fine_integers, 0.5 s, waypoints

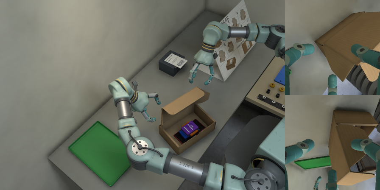R 538 -136 205, -9 48 -87, -82 46 34, 72, tips 0 -44 146, 38 23 147, -39 22 146. L 571 145 203, -21 -47 -86, -8 -87 49, 72, tips 0 44 146, 38 -22 147, -38 -22 146. Base. Camera 19 625 1208, 50 -39 -77, -69 -72 -8
53836,-13615,20536,-13766,25505,7208,7240,0,-4391,14614,3819,2253,14666,-3855,2192,14620,57102,14499,20306,26202,-1770,-2572,7249,0,4433,14639,3829,-2174,14681,-3848,-2210,14638,0,0,0

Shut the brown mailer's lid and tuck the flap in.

51476,-11272,17882,-10182,26315,8361,7310,0,-4416,14617,3804,2258,14673,-3893,2201,14624,55412,13547,17695,25318,432,-2846,7296,0,4418,14628,3856,-2200,14685,-3881,-2219,14641,0,-5,-1
